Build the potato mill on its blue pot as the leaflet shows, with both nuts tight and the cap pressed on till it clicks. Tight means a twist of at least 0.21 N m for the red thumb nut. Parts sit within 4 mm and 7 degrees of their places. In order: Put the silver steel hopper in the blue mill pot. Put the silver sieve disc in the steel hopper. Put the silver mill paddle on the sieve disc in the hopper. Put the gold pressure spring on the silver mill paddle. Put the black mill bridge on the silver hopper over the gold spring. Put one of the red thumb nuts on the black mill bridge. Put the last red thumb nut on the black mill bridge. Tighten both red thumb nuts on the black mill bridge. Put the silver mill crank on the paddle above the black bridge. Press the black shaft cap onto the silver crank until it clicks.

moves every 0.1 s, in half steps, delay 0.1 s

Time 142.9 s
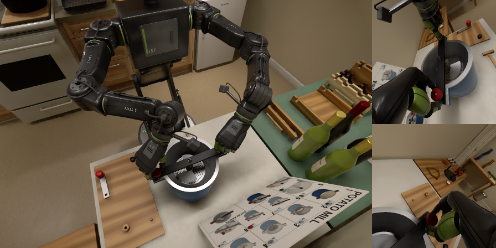C554 R478647303501600499422500437013t517526624i515564626m506545563r490543556l478542550e431602355 L535644327500600500577500563012t515472624i515434625m507455563r490457556l478458551e566604413

R501500510502516500500t500499500i500501500 Lt500501500i500498500
Rt499496500i499503500 Lt500502500i500496500r500501500
Rt499494500i499505499r500500501 Lt501504500i500494500m500500501r500501501
Ri500508499m500499505r500497503l500499501 Lt501505500i500495500m500501505r500500503l501502502
Rt499498500i500507499m500500506r500498506l501498505 L502500502m500500506r500501504l501501505
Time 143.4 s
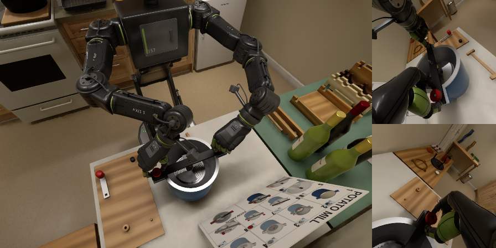C554 R478647304500600499414500448021t516521624i515570626m506545563r490542556l478542551e433601355 L535644328499600500586500552019t515476624i515429626m507455564r490458556l478459551e564604412

Ri500503500m500500506r500499504l501498507 Lm499500506r500501507l501501504
R500498502500492500500i500499500m500500506r500500506 L500498502500492500500m499500506
R500498502500462500500r500501504l500500503 L500498502500462500500r500500504l500500502
R498498502500430502500m500500503l500500502 L502496504500430498500m500500503
R498496502498418500500i500499500r500500502e422474495 L501496506498418500500m500500502r500500502l500500502e550476536
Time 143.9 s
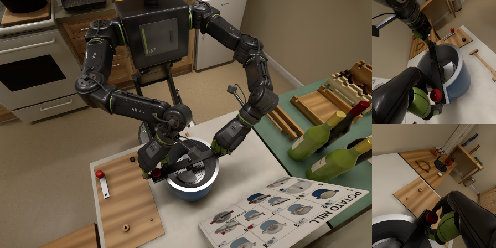C554 R478647304500600500432500427023t515520624i515574625m507544573r490541564l478540558e426601355 L535645328500600501568499573023t515479624i515427626m506456573r490459564l478461557e570603417

R498496502500418500500 L498494504498420500500
R498496502500420500500l500499501 L498496504500420502500l501500502
R500498500500418500500 L498498502500416502500e500496500
R500498500500414498500 L500500502500414500500
R502496502500410498500 L500500502502410500500
